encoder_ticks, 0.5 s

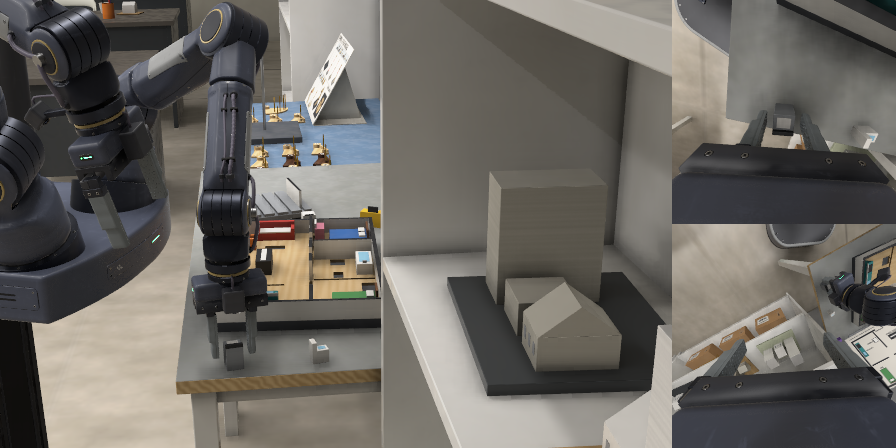R joints -5 -2 -30 104 -4 65 -25, 369 -371 338, 19 21 -96, 0 98 21, 110. L joints -31 73 13 88 -46 42 17, 387 -127 34, 0 0 -100, 87 50 0, 47. Torso joints 590. Base. Camera 888 -1392 709, -24 91 -33, 97 25 -2
1993,2023,1710,3231,2003,2784,1768,110,1694,2881,2198,3050,1522,2524,2244,47,590,0,0,2048

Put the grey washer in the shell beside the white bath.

1993,2023,1710,3231,2003,2784,1768,110,1695,2886,2198,3046,1523,2526,2242,0,590,0,0,2048
